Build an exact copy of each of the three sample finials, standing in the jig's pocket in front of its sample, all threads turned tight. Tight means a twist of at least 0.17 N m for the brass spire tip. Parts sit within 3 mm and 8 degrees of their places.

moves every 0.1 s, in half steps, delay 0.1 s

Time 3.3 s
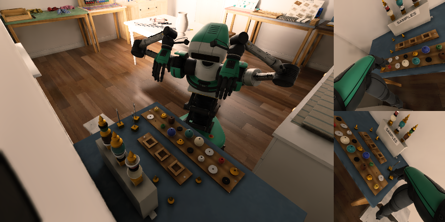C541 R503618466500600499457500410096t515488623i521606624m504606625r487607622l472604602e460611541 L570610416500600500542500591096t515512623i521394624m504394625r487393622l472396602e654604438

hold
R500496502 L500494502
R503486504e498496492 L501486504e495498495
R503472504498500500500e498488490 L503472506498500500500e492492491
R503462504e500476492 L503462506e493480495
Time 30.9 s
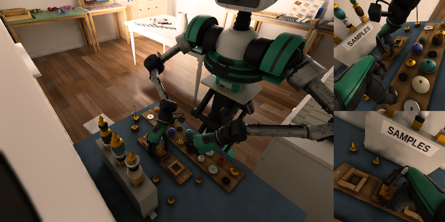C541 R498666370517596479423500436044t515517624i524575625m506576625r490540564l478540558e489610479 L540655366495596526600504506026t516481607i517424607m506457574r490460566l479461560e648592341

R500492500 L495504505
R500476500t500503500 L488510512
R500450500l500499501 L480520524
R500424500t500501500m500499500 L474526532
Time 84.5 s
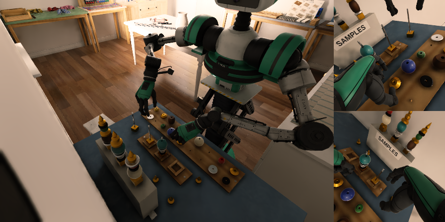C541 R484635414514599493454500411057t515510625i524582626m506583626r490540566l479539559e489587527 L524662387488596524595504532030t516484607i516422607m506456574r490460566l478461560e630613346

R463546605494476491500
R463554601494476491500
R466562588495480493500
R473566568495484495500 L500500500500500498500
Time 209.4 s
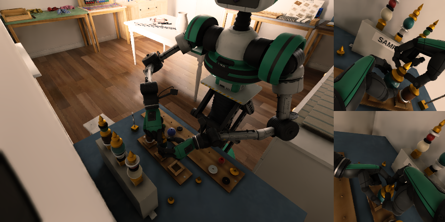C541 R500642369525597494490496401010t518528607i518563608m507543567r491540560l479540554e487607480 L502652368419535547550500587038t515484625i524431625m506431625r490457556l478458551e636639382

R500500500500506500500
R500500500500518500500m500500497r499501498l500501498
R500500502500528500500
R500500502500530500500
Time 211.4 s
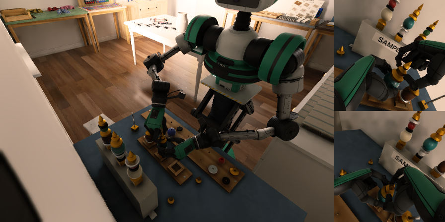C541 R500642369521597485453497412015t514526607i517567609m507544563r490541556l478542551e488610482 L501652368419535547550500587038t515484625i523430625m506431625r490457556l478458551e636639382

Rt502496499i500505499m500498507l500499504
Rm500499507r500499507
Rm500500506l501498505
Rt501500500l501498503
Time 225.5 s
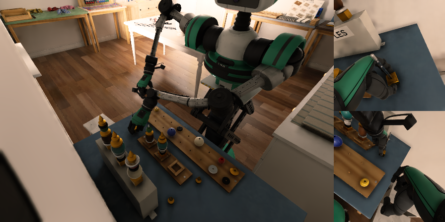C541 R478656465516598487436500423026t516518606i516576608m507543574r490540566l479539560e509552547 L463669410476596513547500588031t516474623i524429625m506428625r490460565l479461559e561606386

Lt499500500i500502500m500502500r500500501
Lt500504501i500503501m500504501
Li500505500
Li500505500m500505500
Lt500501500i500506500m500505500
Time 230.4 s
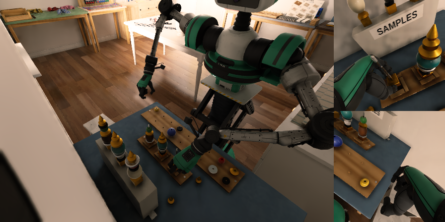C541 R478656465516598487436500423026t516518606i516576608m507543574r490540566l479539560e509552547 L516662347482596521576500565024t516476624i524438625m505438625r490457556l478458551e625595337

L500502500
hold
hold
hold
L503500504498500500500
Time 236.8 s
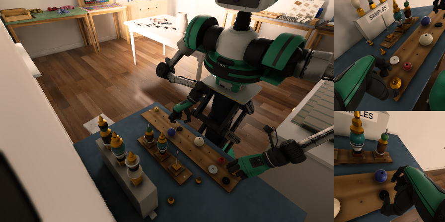C541 R523662411497597474400496496026t516518606i516576608m507543574r490540566l479539560e505629496 L580662345491596525598504519052t515493626i521410628m505443612r490459566l479461560e674569354

Lt500519497i494485496m501514464
Lm501503484
Lm501501494
Lm500500496
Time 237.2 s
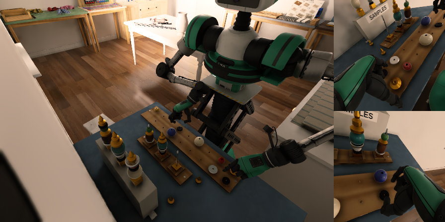C541 R523662411497597474400496496026t516518606i516576608m507543574r490540566l479539560e505629496 L580662345491596525598504519069t515512623i515399625m506457578r490459566l479461560e674569354

R500502502
R500514502
R501528504
R501544504
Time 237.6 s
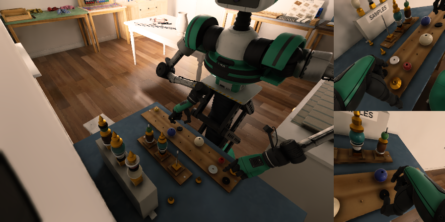C541 R523664412497597474400496496026t516518606i516576608m507543574r490540566l479539560e505629497 L580662345491596525598504519069t515512623i515399625m506457574r490459566l479461560e674569354

R500552502t500503500i500497500
R500548500t500502500i500498499
R500532500t500506499i501493498m500500498r500500498l500500498
R502516502t500501500i500499500m500500501r499500500l501500500e498498500
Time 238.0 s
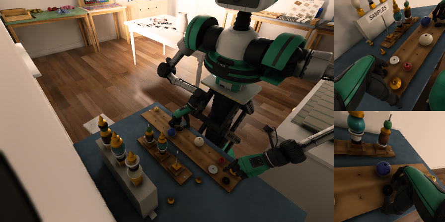C541 R523673412497597474400496496022t516521606i517573607m507543573r490540566l479539559e507630499 L580662345491596525598504519069t515512623i515399625m506457574r490459566l479461560e674569354

Rt500503499i501495499m500500499r500500499l500500499
Rt500507499i501492498m500500497r500500497l500500498
Rt500508499l500500497
Rt501511498i502490497m500500497r500500497
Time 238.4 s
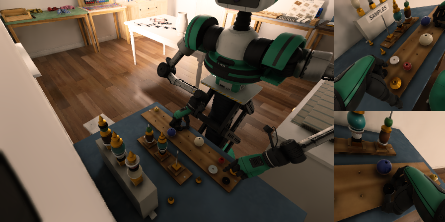C541 R523674412498597474400496496015t517525605i517567606m507543571r490540563l479539557e506630499 L580662345491596525598504519069t515512623i515399625m506457574r490459566l479461560e674569354

Rt501512497i502490496m500500497r500500497l501501498
Rt501513496i502488496m500500497l501501498
Ri502487495m500500497r500500497l501501498
Rm500500497r500501497l500500498
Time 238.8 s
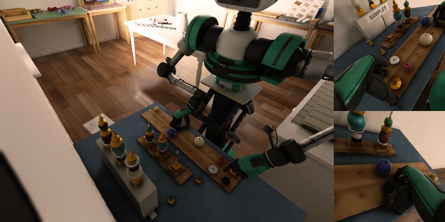C541 R523674412498596474400496496014t517526606i518567607m507543567r490540560l479540554e506630499 L580662345491596525598504519069t515512623i515399625m506457574r490459566l479461560e674569354

Rt501513495m500500497l500500498
hold
R498494498m500501498r499501498l500501498 Lt500495501i500504500
R498480498500498500500 Lt500489501i500510500
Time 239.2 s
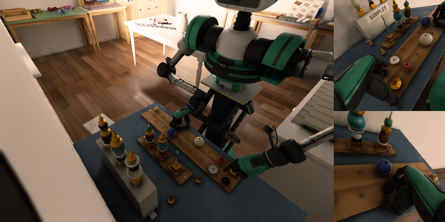C541 R523673412497597474400496496014t517526606i518567607m507544564r490541558l479540552e506630499 L580662345491596525598504519068t515511623i515401626m506457574r490459566l479461560e674569354

R486456492500492500500t501511496i502489496 Lt500487501i500509500
R467432486500484500500t501507497i501493497m500501499r500501499l500501499 Lt500489499
R445418478500474500500t500505498i500495498 Lt500489493i500506490
R429418471500466500500r500502499e440440518 Lt500488486i500510485
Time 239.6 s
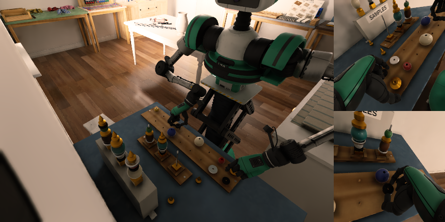C541 R517662409500597474401496486015t517526607i518567607m507545563r490542556l478542551e501625500 L580662345491596525598504519046t515495623i515412624m506457574r490459566l479461560e674569354

R418426465500460500500e439430522 Lt501489484i501510483
R411430462500458500500t500506498i501494498e446428525 Lt501491497i500505499l500500499
R409436461500458500500t500507497i501492497e456432525 Lt500499497i500500498l500500501
R406438459500458500500t501509496i502491496 Lt499498499i500502499l500499500
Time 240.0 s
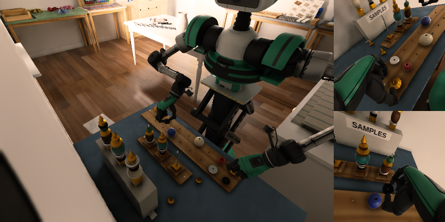C541 R500648402507597476409497459015t517526607i517567607m507545563r490543555l478542550e490611504 L580662345491596525598504519030t516484612i516421614m506457574r490459566l479461559e674569354

R408444459498462498500t501510496i502490496 Lt500492495i502510493m500500497r500500498l500500498
R414454464498468498500t501512495i502488495 Lt500484495i502516493r500500497
R429468471498478500500t501513495i502487494 Lt500502499i500498499m500500501r500501500l500501500
R449480477498486500500 Lt500507499i499492500r500500502l500500502
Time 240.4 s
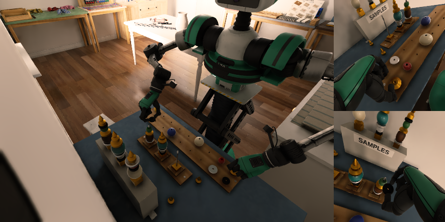C541 R484638395513597478421497439015t517526607i517567608m507545563r490543555l478542550e485603505 L580662345491596525598504519014t516474607i517433606m506457572r490460564l479461558e674569354

R469492486498492500500t502515494i503485493 Lr500500502
R484502493500496500500t501511496i502489496 Li499496500
R493504497t500507497i501493497
Ri501493497 Lt500501500
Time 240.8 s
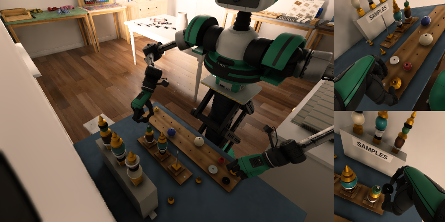C541 R480638393514597478423497436015t517526607i517567608m507545563r490543555l478542550e485602504 L580662345491596525598504519029t516483607i516422607m506457574r490460566l478461560e674569354

hold
Rt501507497
hold
hold
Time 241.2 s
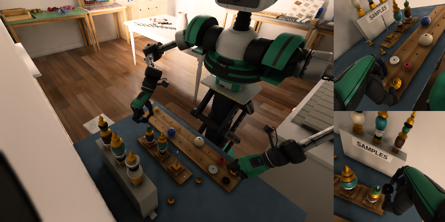C541 R480638393514597478423497436015t517526607i517567608m507545563r490543555l478542550e485602504 L580662345491596525598504519030t516484607i516422607m506457574r490460566l478461560e674569354

R505500493
R511502486
R516504479
R518504476
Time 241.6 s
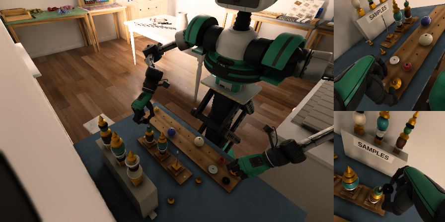C541 R481638390514597478423497436015t517526607i517567608m507545563r490543555l478542550e485604502 L580662345491596525598504519030t516484607i516422607m506457574r490460566l478461560e674569354

R513502481
R508502490
R504506497
R502508500
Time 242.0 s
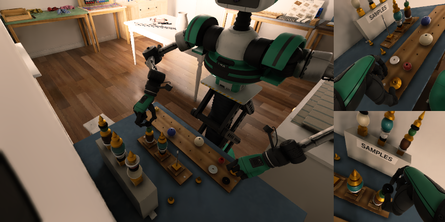C541 R483639388514597478423497436015t517526607i517567608m507545563r490543555l478542550e485605499 L580662345491596525598504519030t516484607i516422607m506457574r490460566l478461560e674569354

R500508500
R500508500
R500508500
R500508500
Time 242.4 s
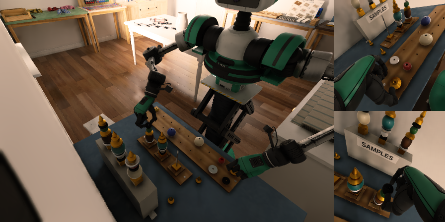C541 R483641388514597478423497436015t517526607i517567608m507545563r490543555l478542550e486606499 L580662345491596525598504519030t516484607i516422607m506457574r490460566l478461560e674569354

hold
hold
hold
R500506500
R500512500t500505498i501494498
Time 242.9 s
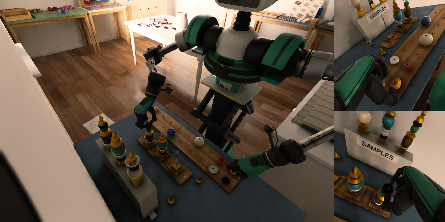C541 R483642388514597478423497436015t517526607i517567608m507545563r490543555l478542550e486606499 L580662345491596525598504519030t516484607i516422607m506457574r490460566l478461560e674569354

R500514500t500502499i500498499
R500512500t500499500i500501500
Rt500498500
Rt500497500i500502500
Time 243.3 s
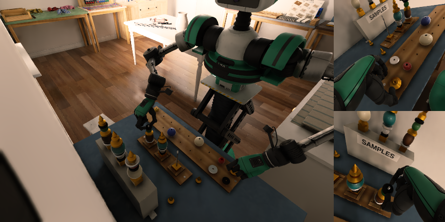C541 R483644388514597478423497436016t517525607i517567608m507545563r490543555l478542550e486607499 L580662345491596525598504519030t516484607i516422607m506457574r490460566l478461560e674569354

Rt500497500i500503500
Rt499494500i499506500m500499502r500499501l500499501
Ri499506500m500499505r500499502l501497503
Rm500498507r500498506l501498505
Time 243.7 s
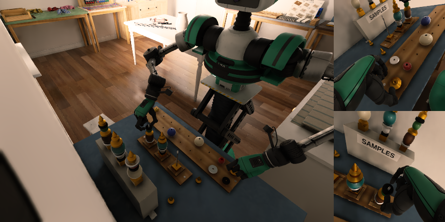C541 R483644388514597478423497436023t517520607i517572608m507544564r490543556l478541551e486607499 L580662345491596525598504519030t516484607i516422607m506457574r490460566l478461560e674569354

Rm500499507r500499504l500499503
R500492502m500500506r500499507l500500506e494490501
R500480502 L500498502500502498500
R511470502500496502500m500500503r500499505
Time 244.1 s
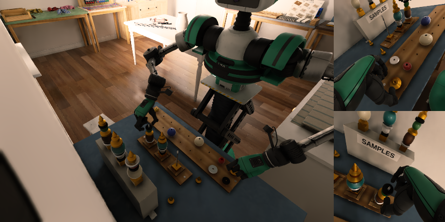C541 R483643388514597478423497436026t516518607i516575608m507543572r490541563l478539557e485606499 L580662345491596525598504519030t516484607i516422607m506457574r490460566l478461560e674569354

R529468503503494504500r500500502
R556478503505490505500 L500500500
R583496506507484507500
R599514507510480508500
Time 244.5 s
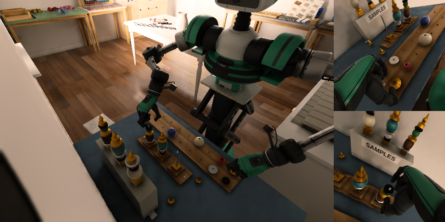C541 R491638388512597481426496432026t516518607i516575608m507543574r490540566l478540559e485606497 L580662345492597525598503518030t516484607i516422607m506457574r490460566l478461560e674569354

R605526508510478510500
R605532508512476510500
R604536508512476510500e513522463
R602538509512476510500e514522458
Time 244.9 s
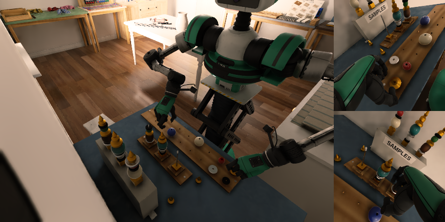C541 R511644390508599490438497421026t516518607i516575608m507543574r490540566l478540559e488611491 L580662345492597525598503519030t516484607i516422607m506457574r490460566l478461560e674569354

R601540507510478510500e518526456
R593538506510480508500
R579532507507484507500
R560526507505488505500
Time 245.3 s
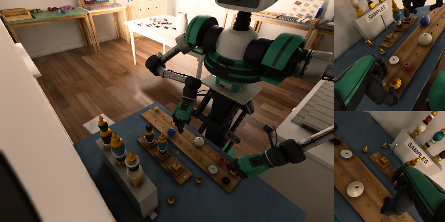C541 R531652392502600498451499413026t516518607i516575608m507543574r490540566l478540559e492616482 L580662345492597525598503519030t516484607i516422607m506457574r490460566l478461560e674569354

R542520504
R523510502502496502500
R508504500
hold
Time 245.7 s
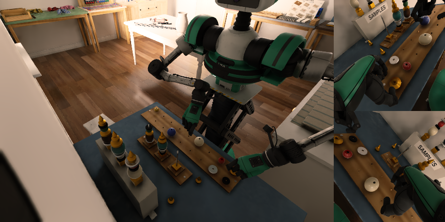C541 R538655393500600500455500411026t516518607i516575608m507543574r490540566l478540559e494618480 L580662345492597525598503519030t516484607i516422607m506457574r490460566l478461560e674569354

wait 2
Rt500500501i500501502
Rt501496508i500508510m499501511
Rt503486515i501519516m498510532
Rt498476515i505525513m499539547
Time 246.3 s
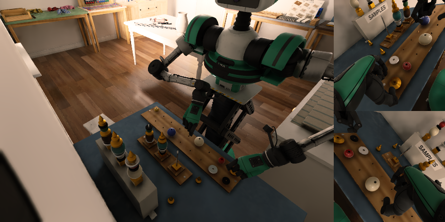C541 R538655393500600500455500411031t517516611i516581615m506543581r490540566l478540559e494618480 L580662345492597525598503519030t516484607i516422607m506457574r490460566l478461560e674569354

Rt498475508i506518506m500560538
Rt498484502i506508501m501545519
Ri504502500m501526502
Rt500497500i502503500m501511500
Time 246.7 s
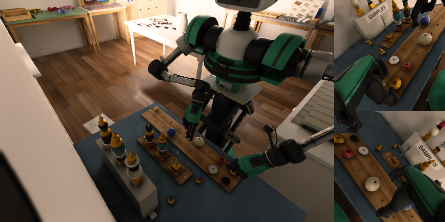C541 R538655393500600500455500411095t516490623i522603625m506597626r490540566l478540559e494618480 L580662345492597525598503519030t516484607i516422607m506457574r490460566l478461560e674569354

Rm501508500
Rt499499500
hold
L498506502
